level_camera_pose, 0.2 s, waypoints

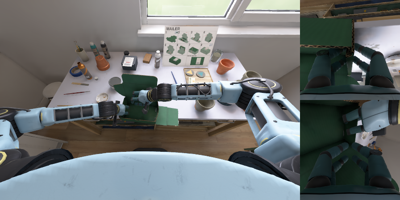R -86 511 301, -67 70 25, -72 -70 3, 6, tips 19 -11 131, 19 12 131, -19 12 131, -19 -12 131. L -177 607 283, 8 91 42, -99 4 12, 5, tips 18 12 128, 19 -9 127, -19 -9 127, -19 11 128. Base. Head 1 59. Camera 1395, 0 86 51, 100 0 0
R479628325433570525428430503006t500500500i500500500m500500500r500500500 L456652321508591542401504512005t500500500i500500500m500500500r500500500 B500500500 E500500

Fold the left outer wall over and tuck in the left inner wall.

R470629328432569525428431491000t500503498i500495498m500495498r500505498 L456653321509591541401504512000t500497499i500505498m500507497r500492497
